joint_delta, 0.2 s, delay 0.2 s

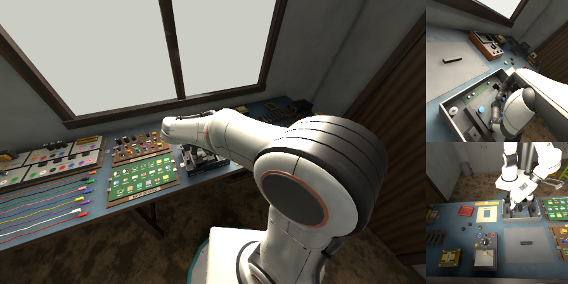R joints -45 7 115 -63 76 88, 489 245 29, -1 0 -100, 72 -70 -1, 8, tips 24 43 155, 26 84 158, 9 62 99, -14 58 88, -30 56 80. Torso joints 338. Base. Head 4 45. Camera 21 164 606, 70 5 -71, 8 -100 0

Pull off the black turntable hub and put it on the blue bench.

R500493494500513486492t501506498i501494498m500500498r499501498l500501499 B500500500 E500500
